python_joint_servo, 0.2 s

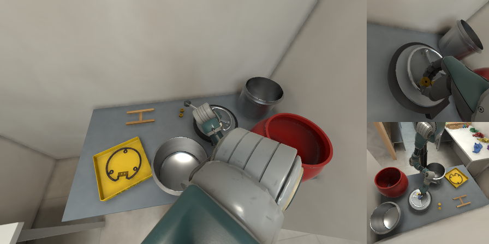R joints -19 13 30 122 -13 -94 62, 278 -462 103, 0 0 -100, 4 -100 0, 22, tips 17 28 124, 24 65 125, 6 65 125, -10 42 56, -22 42 51. Torso joints 774. Base. Head -48 56. Camera 100 -56 733, 37 -41 -83, -74 -67 0
arm.servo_j([-0.331, 0.228, 0.527, 2.129, -0.224, -1.646, 1.083])
arm.gripper.move(0.022)
arm.move_thumb(0.017, 0.028, 0.124)
arm.move_index(0.024, 0.065, 0.125)
arm.move_middle(0.006, 0.065, 0.125)
arm.move_ring(-0.010, 0.042, 0.056)
arm.move_little(-0.022, 0.042, 0.051)
torso.move(0.774)
base.move(0.000, 0.000, 0.000)
head.move(-0.838, 0.976)

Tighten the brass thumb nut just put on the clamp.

arm.servo_j([-0.484, 0.303, 0.557, 2.161, -0.007, -1.434, 0.905])
arm.gripper.move(0.024)
arm.move_thumb(0.016, 0.027, 0.124)
arm.move_index(0.024, 0.067, 0.125)
arm.move_middle(0.006, 0.067, 0.125)
arm.move_ring(-0.011, 0.042, 0.057)
head.move(-0.837, 0.976)
